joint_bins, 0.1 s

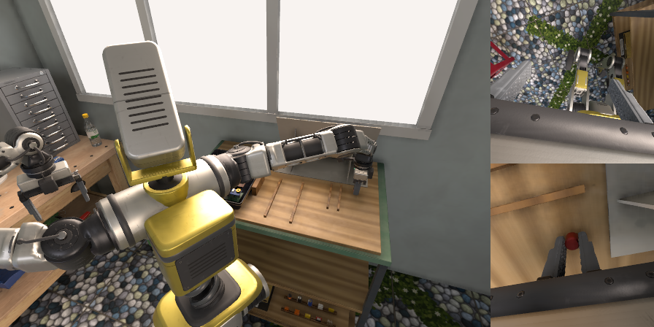R joints 71 125 -118 63 -56 59 -107, -50 -724 32, 0 0 -100, 53 -85 0, 19. L joints 118 65 -86 130 -61 104 -110, 290 230 278, 0 0 -100, 0 -100 0, 110. Torso joints 364. Base. Camera -480 136 768, 68 -48 -56, -60 -80 -5

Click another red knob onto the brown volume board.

124 130 133 130 128 130 129 0 128 128 128 128 128 128 128 255 128 128 128 128
